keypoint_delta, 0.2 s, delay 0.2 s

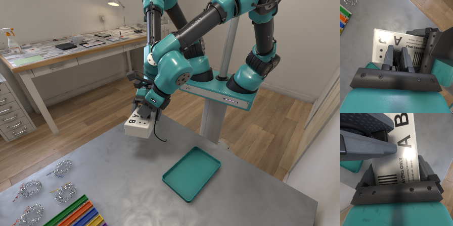R -93 413 524, -16 68 -72, -98 -2 20, 85. L -89 361 484, -57 82 1, 20 12 97, 17. Camera 547, 0 61 80, 100 0 0

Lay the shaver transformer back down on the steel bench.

R501504499488502504508502501 L500490501499499486506504519
